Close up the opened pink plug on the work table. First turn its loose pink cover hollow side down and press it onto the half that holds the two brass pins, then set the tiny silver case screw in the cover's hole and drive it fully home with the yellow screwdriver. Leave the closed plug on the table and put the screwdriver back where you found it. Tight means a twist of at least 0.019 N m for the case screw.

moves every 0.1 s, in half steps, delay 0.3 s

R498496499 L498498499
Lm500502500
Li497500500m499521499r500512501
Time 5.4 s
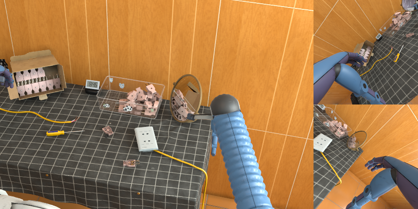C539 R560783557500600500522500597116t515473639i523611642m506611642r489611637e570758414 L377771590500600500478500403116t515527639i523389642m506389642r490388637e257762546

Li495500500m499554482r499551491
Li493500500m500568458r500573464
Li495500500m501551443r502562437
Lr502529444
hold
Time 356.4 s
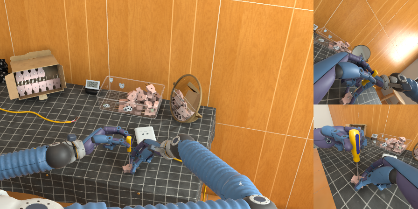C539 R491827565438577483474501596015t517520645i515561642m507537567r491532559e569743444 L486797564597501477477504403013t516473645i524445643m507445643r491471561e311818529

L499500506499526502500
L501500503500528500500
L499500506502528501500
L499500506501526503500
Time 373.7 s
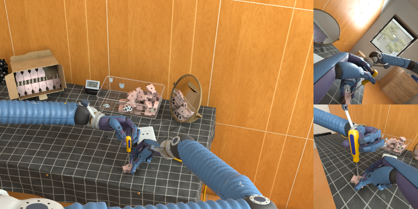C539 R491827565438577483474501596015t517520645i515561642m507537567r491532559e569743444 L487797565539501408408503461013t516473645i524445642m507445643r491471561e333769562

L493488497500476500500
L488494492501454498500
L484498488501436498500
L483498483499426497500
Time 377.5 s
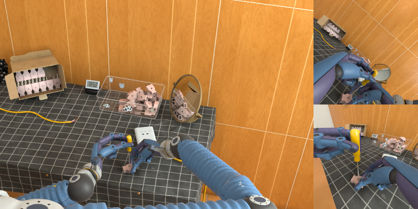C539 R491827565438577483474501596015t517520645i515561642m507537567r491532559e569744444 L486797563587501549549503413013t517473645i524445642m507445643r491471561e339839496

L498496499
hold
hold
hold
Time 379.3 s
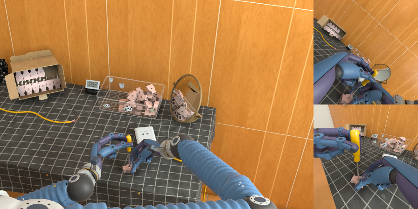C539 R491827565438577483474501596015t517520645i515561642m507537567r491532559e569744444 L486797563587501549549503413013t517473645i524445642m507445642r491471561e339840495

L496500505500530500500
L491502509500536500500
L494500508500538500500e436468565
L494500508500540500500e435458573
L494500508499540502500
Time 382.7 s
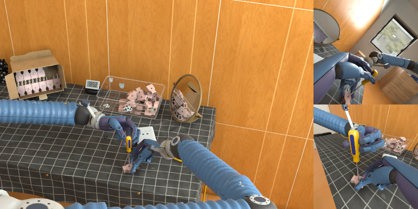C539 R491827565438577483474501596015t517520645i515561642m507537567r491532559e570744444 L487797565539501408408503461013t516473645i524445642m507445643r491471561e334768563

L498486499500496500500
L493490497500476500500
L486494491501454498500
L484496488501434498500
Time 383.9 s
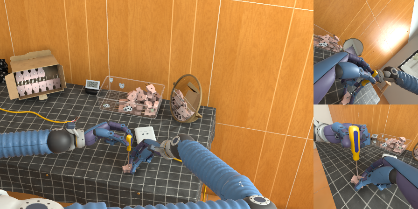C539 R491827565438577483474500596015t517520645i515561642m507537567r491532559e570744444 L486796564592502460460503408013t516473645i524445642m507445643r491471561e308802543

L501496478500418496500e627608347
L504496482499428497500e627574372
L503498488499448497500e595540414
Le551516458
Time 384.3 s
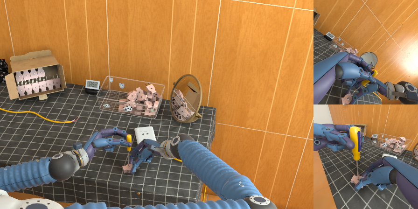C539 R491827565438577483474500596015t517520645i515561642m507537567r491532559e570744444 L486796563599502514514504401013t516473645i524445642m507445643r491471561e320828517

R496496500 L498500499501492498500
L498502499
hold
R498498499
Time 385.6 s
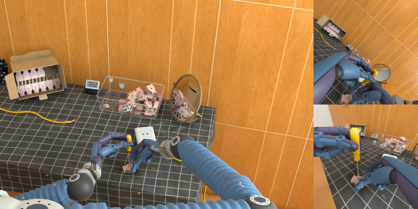C539 R491827565438577483474501596015t517520645i515561642m507537567r491532559e569744444 L486796563587501549549503413013t516473645i524445642m507445643r491471561e338839497

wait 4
L498498499
hold
L497500496
hold
L498500499
hold
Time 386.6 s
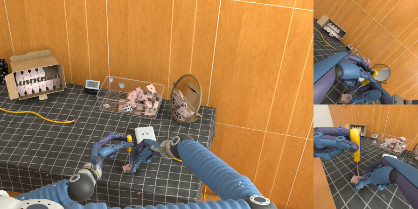C539 R491827565438577483474501596015t517520645i515561642m507537567r491532559e569744444 L486797563587501549549503413013t516473645i524445642m507445643r491471561e339839497

L498500499
hold
L498500499
hold
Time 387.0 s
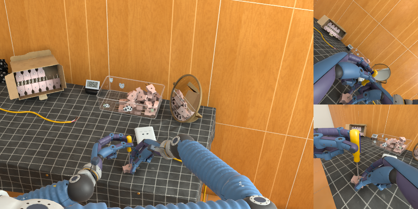C539 R491827565438577483474501596015t517520645i515561642m507537567r491532559e569744444 L486797562587501549549503413013t517473645i524445642m507445643r491471561e339839497

hold
L498496499
L498492499
hold
L498492499
hold
L498496499
hold
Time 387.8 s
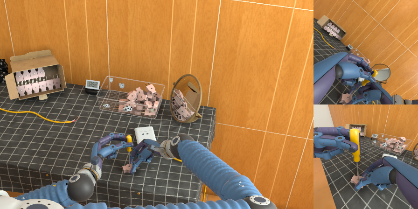C539 R491827565438577483474501596015t517520645i515561642m507537567r491532559e569744444 L486797563587501549549503413013t516473645i524445642m507445642r491471561e339839497

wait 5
L497498501
hold
L498500499
L498500499
L498502499
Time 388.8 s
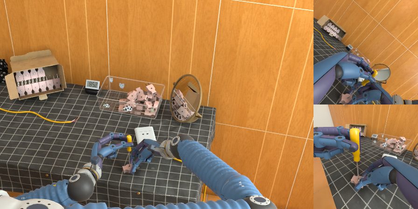C539 R491827565438577483474501596015t517520645i515561642m507537567r491532559e569744444 L486797563587501549549503413013t516473645i524445642m507445642r491471561e339839497

Le499496506
hold
hold
hold
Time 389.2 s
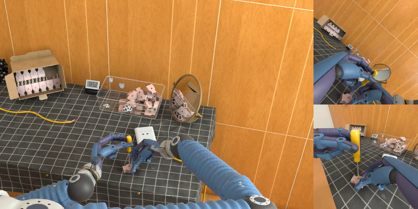C539 R491827565438577483474501596015t517520645i515561642m507537567r491532559e569744444 L486797563587501549549503413013t516473645i524445642m507445642r491471561e338839497

hold
L497500501500514500500
L496500505500530500500
L492500507500538500500e434474560
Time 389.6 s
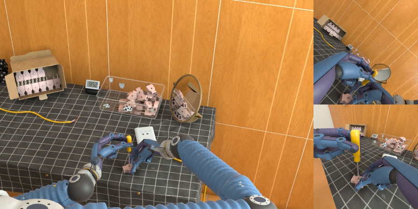C539 R491827565438577483474501596015t517520645i515561642m507537567r491532559e569744444 L486797563587501549549503413013t517473645i524445642m507445642r491471561e338838498

L492500507500538500500e435466567
L494500508499538502500
L494500508499540502500e446466554
L497500507499540502500e454470541
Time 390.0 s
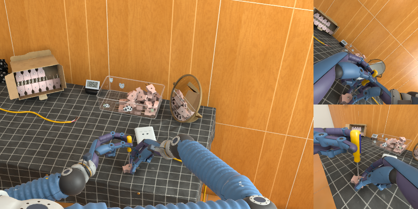C539 R491827565438577483474501596015t517520645i515561642m507537567r491532559e569744444 L486797563595500530530503405013t517473645i524445642m507445642r491471561e330836504

L497500507500540500500e462470539
L498500508500538500500e466462548
L497500507500536500500e466448563
L497500505500536500500e469434576
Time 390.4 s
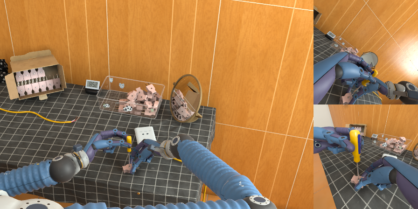C539 R491826565438577483474501596015t517520645i515561642m507537567r491532559e569744444 L486797563600501503503503400013t517473645i524445642m507445643r491471561e319829515

L498500508499536502500
L498500508499534502500
L498500508499534502500
L499500506501534503500
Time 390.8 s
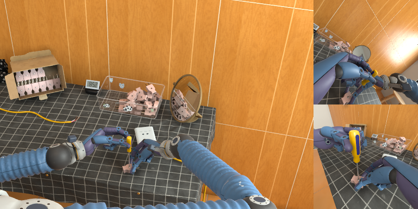C539 R491827565438577483474501596015t517520645i515561642m507537567r491532559e569744444 L486797564598500478478504403013t517473645i524445642m507445643r491471561e312819527

L501500507501536503500
L501500507500536500500
L500500509500534500500
L501500507499534502500
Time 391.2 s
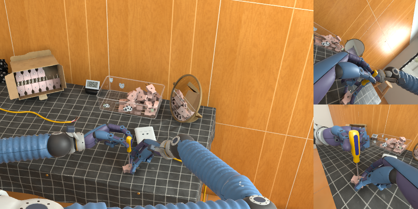C539 R491827565438577483474501596015t517520645i515561642m507537567r491532559e569744444 L486797564590501455455504411013t517473645i524445642m507445643r491471561e309803542

L503500508501534503500
L504500506501534503500
L505500504501534503500
L505500504499536502500
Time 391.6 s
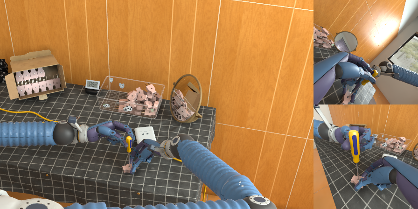C539 R491827565438577483474501596015t517520645i515561642m507537567r491532559e569744444 L486797565576501435435504424013t516473645i524445642m507445643r491471561e312788553

L505500504500538500500e568462519
L505500504502540501500
L505498503501536503500
L504498502501524503500
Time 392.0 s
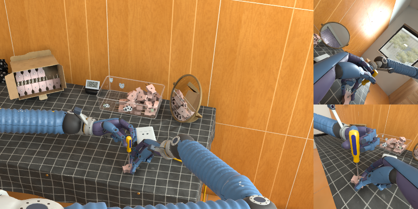C539 R491827565438577483474501596015t517520645i515561642m507537567r491532559e569744444 L486797565558501418418503442013t517473645i524445642m507445643r491471561e321775560

hold
hold
hold
hold
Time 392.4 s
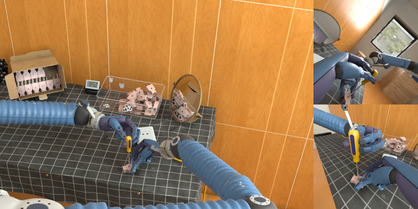C539 R491827565438577483473501596015t517520645i515561642m507537567r491532559e569744444 L487797565540501408408503461013t516473645i524445642m507445643r491471561e333769562

L498494499
L498490499
L498486499
L496486498500496500500
L492490494500476500500
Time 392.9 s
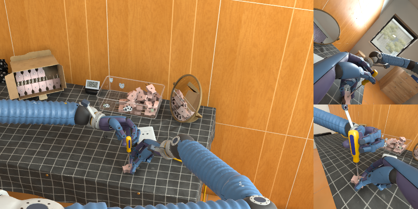C539 R491827565438577483474501596015t517520645i515561642m507537567r491532559e570744444 L487797565539502408408503461013t516473645i524445642m507445643r491471561e333768563

L488494492501454498500
L485496489499436497500
L485498484498428499500
L485498484500430500500
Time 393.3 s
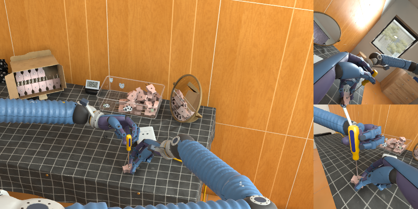C539 R491827565438576483473500596015t517520645i515561642m507537567r491532559e570744444 L487796565545502411411503455013t516473645i524445642m507445643r491471561e329769563

L490498484500436500500
R501498498 L492500483498438499500e492650390
L493500481499432497500e518646382
L495496482501424498500e545642371
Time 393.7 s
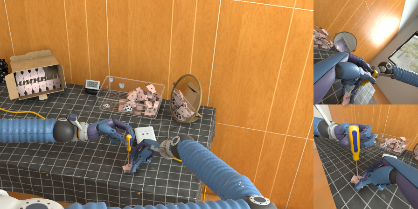C539 R491826565438577483474500596015t517520645i515561642m507537567r491532559e570744444 L486795564581502441441503419013t516473645i524445642m507445643r491471561e310788553

L499496479500418496500e581644350
L501496478500414496500e616634333
R498498499 L504496478499418497500e631606343
L505496480499428497500e627570370
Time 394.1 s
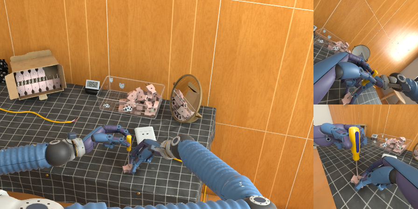C539 R491827565438577483474500596015t517520645i515561642m507537567r491532559e570744444 L486796564599503485485504401013t516473645i524445642m507445643r491471561e311816531

L503498488499452497500
L501500494501478498500
R496498500
L500502500
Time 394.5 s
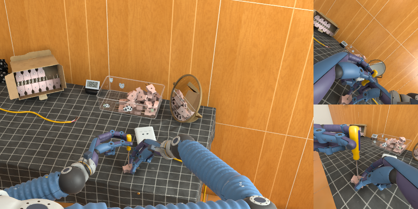C539 R491827565438577483474500596015t517520645i515561642m507537567r491532559e569744444 L486796563592502540540504408013t516473645i524445642m507445643r491471561e334837501

hold
hold
L499496497
R496496498
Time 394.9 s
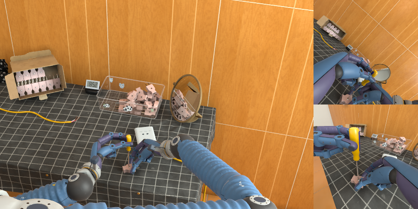C539 R491827565438577483474501596015t517520645i515561642m507537567r491532559e569744444 L486796563588501548548504413013t516473645i524445642m507445643r491471561e338839497

hold
R499498497
hold
hold
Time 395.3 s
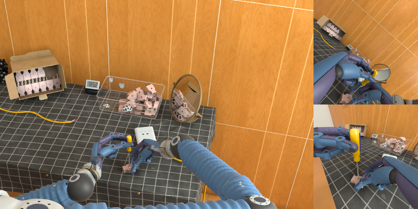C539 R491827565438577483474501596015t517520645i515561642m507537567r491532559e569744444 L486797563587501549548504413013t516473645i524445642m507445643r491471561e339839496

hold
L499498497
hold
L499500497
L498500499
L498500499
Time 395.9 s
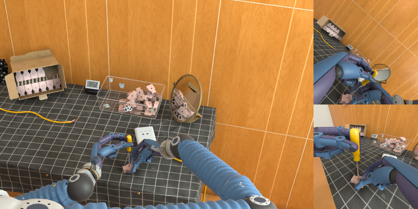C539 R491827565438577483474500596015t517520645i515561642m507537567r491532559e569744444 L486797563587501549548504413013t516473645i524445642m507445643r491471561e339839496

L498500499
hold
hold
hold
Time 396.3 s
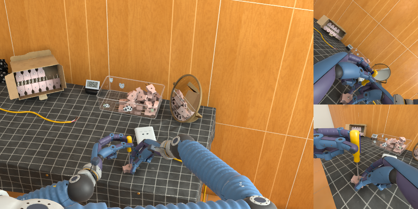C539 R491827565438577483474500596015t517520645i515562642m507537567r491532559e569744444 L486797563587501548548504413013t516473645i524445642m507445643r491471561e339839496

hold
L496500503500514500500
L495500506500530500500e450484545
L491500509500536500500e435474562
L494500508498538499500e436468565
R498496499 L494500508498540499500e437460568
L494500508499540502500
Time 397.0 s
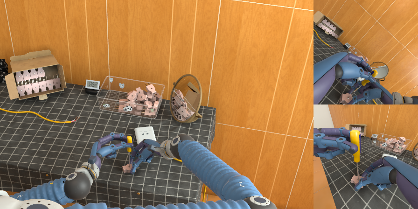C539 R491827565438577483474500596015t517520645i515562642m507537567r491532559e569744444 L486797563592501540540504408013t517473645i524445642m507445642r491471561e334838500

L495500506501540503500e449460558
L497500507500540500500e460464548
L497500507500538500500e464456554
L496500509499536502500e467448562
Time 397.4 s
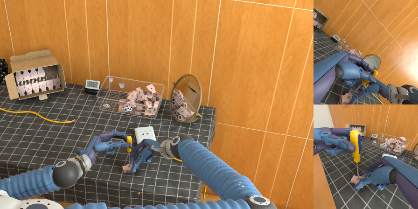C539 R491826565438577483474501596015t517520645i515561642m507537567r491532559e569744444 L486797563599501514514503401013t517473645i524445642m507445643r491471561e321830514

L498500508499536502500e473446562
L499500506500536500500e478436567
L498500508500534500500
L498500508499534502500
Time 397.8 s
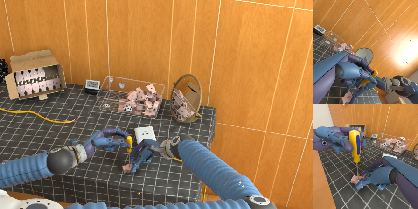C539 R491826565438577483474501596015t517520645i515561642m507537567r491532559e569744444 L486797564599501487487504401013t517473645i524445642m507445643r491471561e313822524

L499500506499534502500
L501500507499534502500
L501500507501534503500
L500500509501534503500
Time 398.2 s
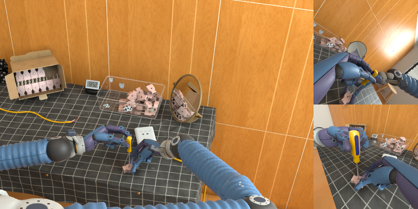C539 R491827565438577483474501596015t517520645i515561642m507537567r491532559e569744444 L486797564593501463463504407013t517473645i524445642m507445643r491471561e309808538

L501500507500534500500
L501500507500534500500
L502500505501534503500
L504500506501536503500e551442533
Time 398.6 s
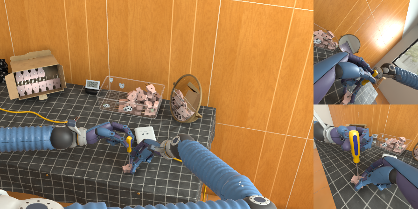C539 R491826565438577483474501596015t517520645i515561642m507537567r491532559e569744444 L486797564582501442442504418013t517473645i524445642m507445643r491471561e310791551

L505500504501536503500
L505500504499538502500
L505500504500538500500
L505500503502536501500
